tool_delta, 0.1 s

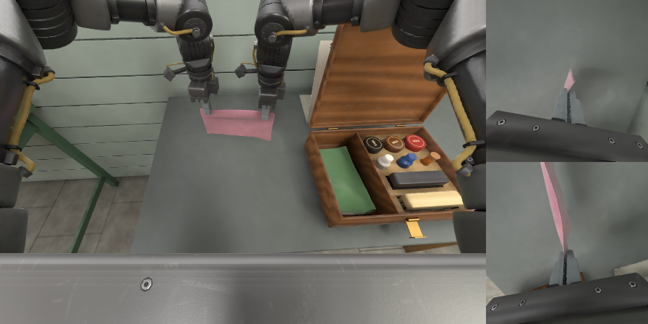R 72 420 451, 0 100 0, 13 0 99, 3. L -117 420 477, 0 100 0, 13 0 99, 2. Base. Head 0 57. Camera 583, 0 84 54, 100 0 0

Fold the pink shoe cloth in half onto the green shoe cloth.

R514466491500500513497 L512486491500500513498 B500500500
